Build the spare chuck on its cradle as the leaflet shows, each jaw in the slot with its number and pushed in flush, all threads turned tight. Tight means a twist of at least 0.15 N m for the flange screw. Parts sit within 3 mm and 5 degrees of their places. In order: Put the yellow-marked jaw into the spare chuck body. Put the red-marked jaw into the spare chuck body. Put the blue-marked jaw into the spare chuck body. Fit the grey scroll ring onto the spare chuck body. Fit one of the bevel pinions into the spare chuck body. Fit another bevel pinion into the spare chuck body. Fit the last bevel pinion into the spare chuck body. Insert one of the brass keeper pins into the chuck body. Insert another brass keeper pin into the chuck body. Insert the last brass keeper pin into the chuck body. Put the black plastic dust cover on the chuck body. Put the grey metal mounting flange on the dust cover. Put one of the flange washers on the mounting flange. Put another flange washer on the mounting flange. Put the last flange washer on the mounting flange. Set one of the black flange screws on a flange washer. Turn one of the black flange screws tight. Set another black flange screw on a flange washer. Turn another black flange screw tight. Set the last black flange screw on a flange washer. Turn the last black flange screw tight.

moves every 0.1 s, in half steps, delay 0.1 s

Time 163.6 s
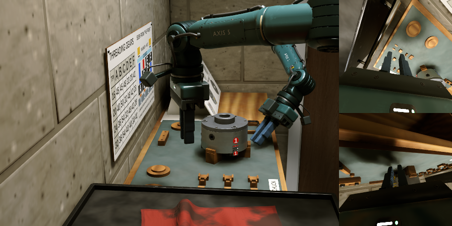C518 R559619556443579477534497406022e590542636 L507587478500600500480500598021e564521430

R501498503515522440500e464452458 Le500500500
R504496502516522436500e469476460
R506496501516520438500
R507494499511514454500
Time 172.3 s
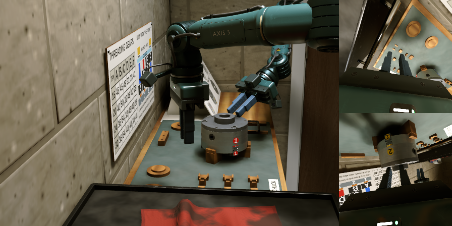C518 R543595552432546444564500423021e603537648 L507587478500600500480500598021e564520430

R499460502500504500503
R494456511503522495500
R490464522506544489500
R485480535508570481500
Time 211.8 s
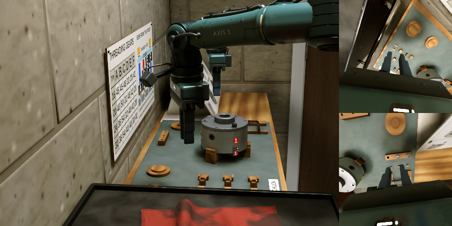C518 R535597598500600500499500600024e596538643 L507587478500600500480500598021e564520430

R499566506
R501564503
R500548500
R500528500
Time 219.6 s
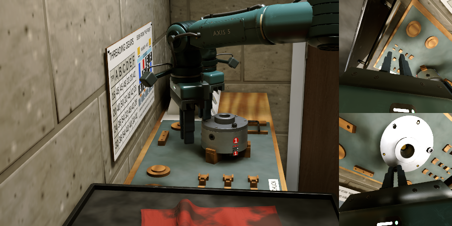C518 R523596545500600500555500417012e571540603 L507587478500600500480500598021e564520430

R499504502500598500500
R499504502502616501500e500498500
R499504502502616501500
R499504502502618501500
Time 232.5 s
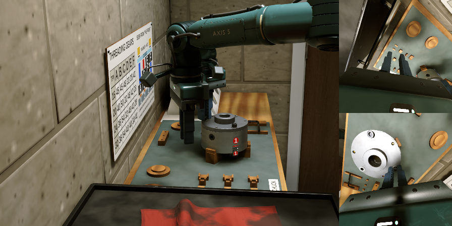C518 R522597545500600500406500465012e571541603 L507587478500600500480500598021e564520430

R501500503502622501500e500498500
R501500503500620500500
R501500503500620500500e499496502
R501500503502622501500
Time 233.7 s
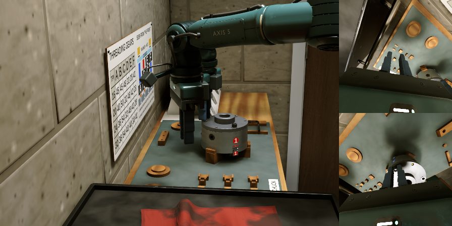C518 R522597545500600500570500572012e571541603 L507587478500600500480500598021e564520430

R501500503502622501500
R501500503502622501500
R499500502502622501500e500498500
R499500502502612501510
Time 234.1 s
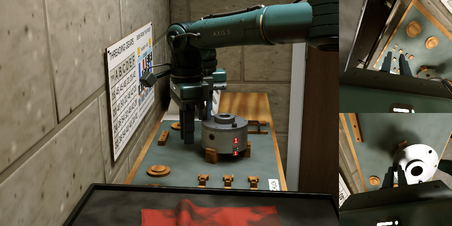C518 R522597545500600500599500490012e571540603 L507587478500600500480500598021e564520430

R499500502500572500506
R499500502500528500500
hold
hold
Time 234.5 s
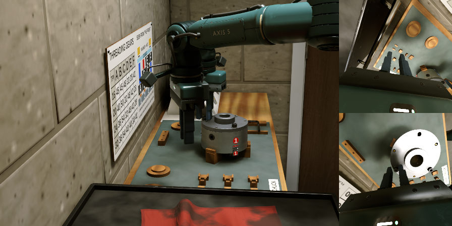C518 R522597545500600500591500458018e571541603 L507587478500600500480500598021e564520430

hold
R501500498500450500500
R501500498500400500500e498496499
R500500500500380500500
R500500500498380499500
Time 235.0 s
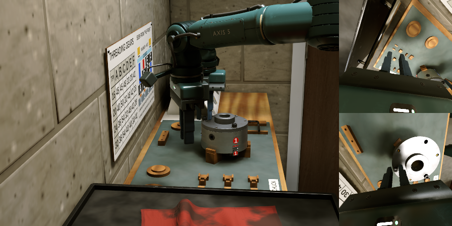C518 R522597545500600501600500505018e571540603 L507587478500600500480500598021e564520430

R502500501499382497500e499498502
R500500500501382498500
R500500500500382500500
R500502500498380499500
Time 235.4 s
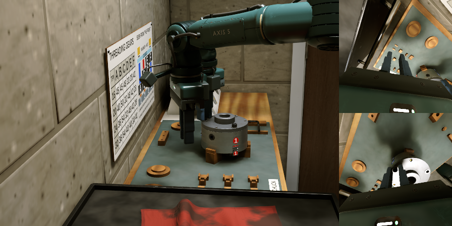C518 R522597545500600500559500581018e571541603 L507587478500600500480500598021e564520430

R499500502498380499500e499496502
R500500500501380498500
R500498500501380498500
R501500498500380500500
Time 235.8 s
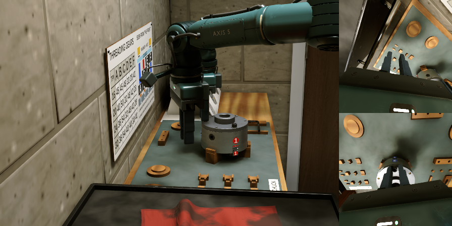C518 R522597545500600500472500596018e571541603 L507587478500600500480500598021e564520430

R500500500500382500500e501496503
R500500500500382500500
R500500500499380497500
R500502500499380497500e500498500
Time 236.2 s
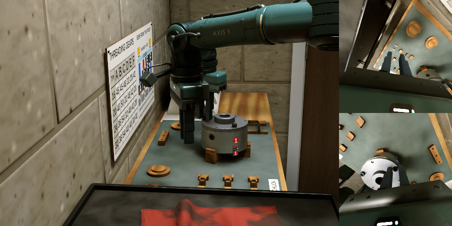C518 R523597545500600500408500539018e571541603 L507587478500600500480500598021e564520430

R500500500500380500500
R500498500500380500500
R500500500500380500500
R500500500500380500500e498498499
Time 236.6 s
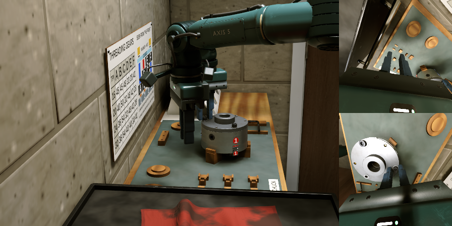C518 R522597545500600500413500451018e571541603 L507587478500600500480500598021e564520430

R500500500501380498500
R500500500501380498500
R500500500498380499500e500496504
R500500500498390499482
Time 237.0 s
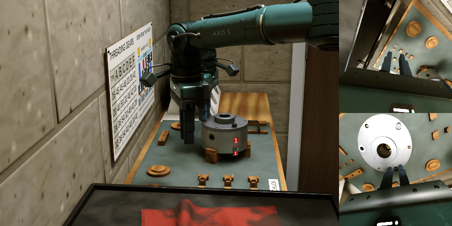C518 R523597545500600501484501401018e571540603 L507587478500600500480500598021e564520430

R500500500500430500500
hold
hold
R501500503500508500500
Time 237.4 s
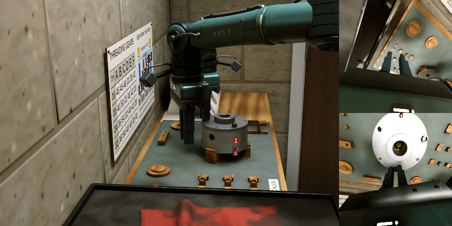C518 R522597545500600500526500403012e571540603 L507587478500600500480500598021e564520430

R501500503500550500500
R501500503500596500500
R501502503500618500500e499496502
R501502503500620500500
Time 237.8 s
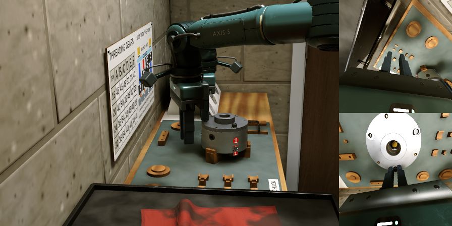C518 R522597545500600500479500402011e571540603 L507587478500600500480500598021e564520430

R501502503502620501500
R501502503503622499500
R501502503500622500500e498498499
R501502503500622500500
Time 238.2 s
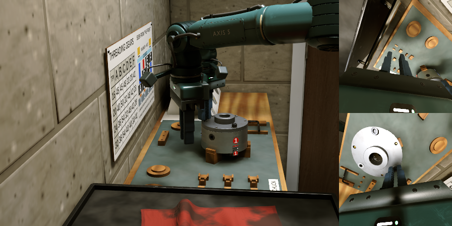C518 R522597545500600500411500455011e571540603 L507587478500600500480500598021e564520430

R501502503500622500500
R501502503500622500500e498500499
R501502503500620500500
R501502503502620501500
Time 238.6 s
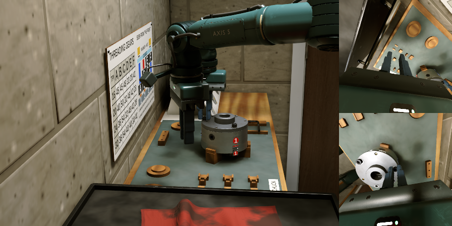C518 R522597545500600500415500552011e571541603 L507587478500600500480500598021e564520430

R501502503502622501500e497498496
R501502503500622500500
R501502503500622500500
R501502503500622500500e498498499
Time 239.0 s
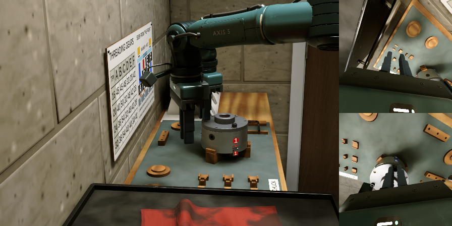C518 R522597545500600500477500597011e571541603 L507587478500600500480500598021e564520430

R501502503500622500500
R501502503502620501500
R501502503502620501500e499496502
R501502503500620500500
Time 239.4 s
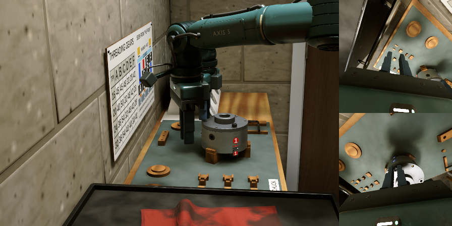C518 R522597545500600500562500578011e571540603 L507587478500600500480500598021e564520430

R501502503500620500500
R499502502502622501500
R499502502502620501500e500498500
R499502502502612501510
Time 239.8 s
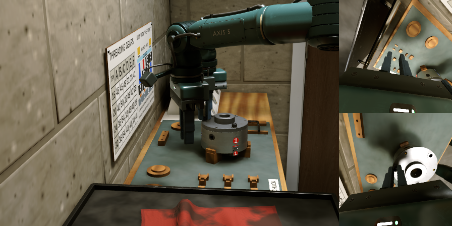C518 R522597545500600500600500500011e571541603 L507587478500600500480500598021e564520430

R499502502502570501508
R500502500500524500500
hold
R500500500500500500500
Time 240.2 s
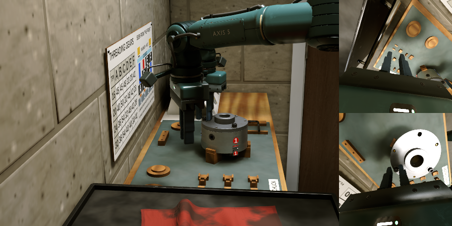C518 R522597545500600500591500459019e571541603 L507587478500600500480500598021e564520430

hold
R500500500
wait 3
R500500500500452500500
R500500500500402500500e499494502
R500500500498384499500
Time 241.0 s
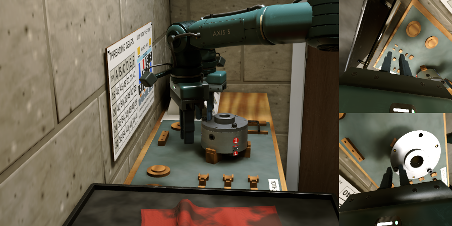C518 R522597545500600500598500482019e571540603 L507587478500600500480500598021e564520430

R500500500498384499500
R500502500500384500500
R500500500500382500500e499494502
R500500500501384498500
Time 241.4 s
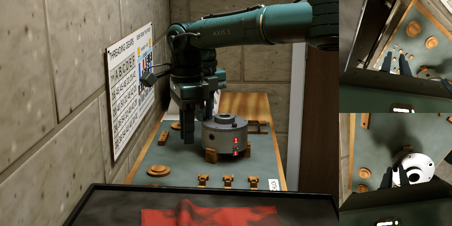C518 R522597545500600500576500565019e571540603 L507587478500600500480500598021e564520430

R500498500501384498500
R500500500499384497500
R500500500498382499500e500496504
R500500500500382500500
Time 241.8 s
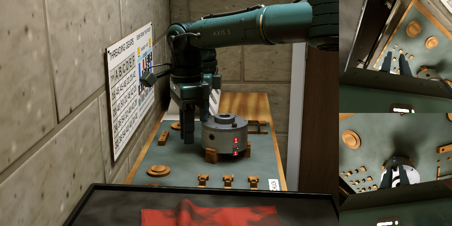C518 R522597545501600500499500600019e571540603 L507587478500600500480500598021e564520430

R502500501500384500500
R500502500501384498500
R500500500501384498500e500496500
R500500500500384500500
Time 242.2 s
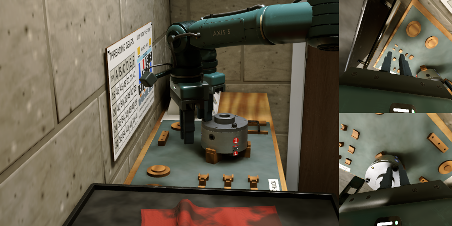C518 R522597545500600500422500563019e571541603 L507587478500600500480500598021e564520430

R500500500498382499500
R500500500499384497500
R500500500500384500500e498494499
R500500500500382500500
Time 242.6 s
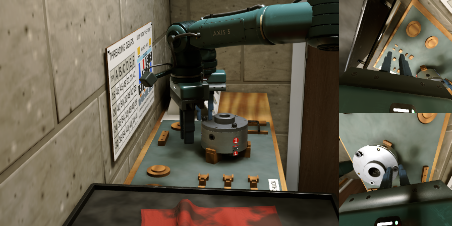C518 R522597545500600500402500480019e571541603 L507587478500600500480500598021e564520430

R500498500500382500500
R500500500498384499500
R500500500501384498500e500496500
R500500500500384500500
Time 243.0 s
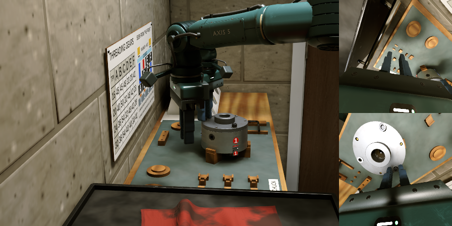C518 R522597545500600500463500407019e571541603 L507587478500600500480500598021e564520430

R500500500500384500500
R500502500501382498500
R500500500501390498482e497494496
R500500500498432499500
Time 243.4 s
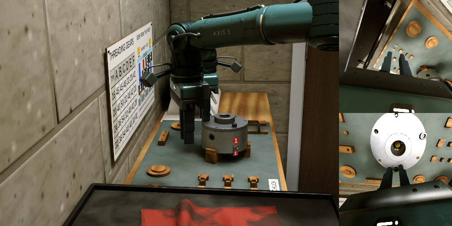C518 R523597545500600501538501407019e571541603 L507587478500600500480500598021e564520430

R500498500498476499500
R499500502500496500500
R499500502500508500500
R499500502500550500500
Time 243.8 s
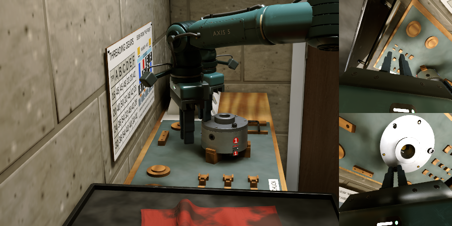C518 R523597545500600500555500417012e571540603 L507587478500600500480500598021e564520430

R499498502502594501500
R499498502502614501500e500496500
R499496502501616503500
R499496502501616503500
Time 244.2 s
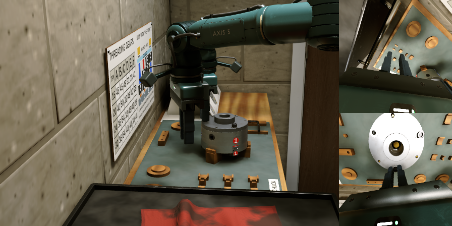C518 R523597545501600500490500400012e571541603 L507587478500600500480500598021e564520430

R499496502502618501500e500496500
R499494502502618501500
R499494502502618501500
R501494503502618501500e498496499
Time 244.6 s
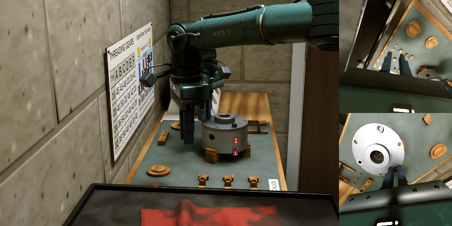C518 R522597545500600500411500454012e571541603 L507587478500600500480500598021e564520430

R501494503502618501500
R501494503502616501500
R501494503502616501500e499494502
R501494503502618501500
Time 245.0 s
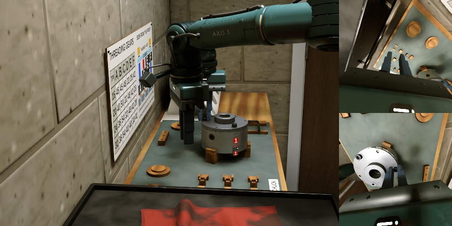C518 R522597545500600500404500529012e571541603 L507587478500600500480500598021e564520430

R501494503502616501500
R501494503502616501500e499494502
R501494503502616501500
R501494503502616501500
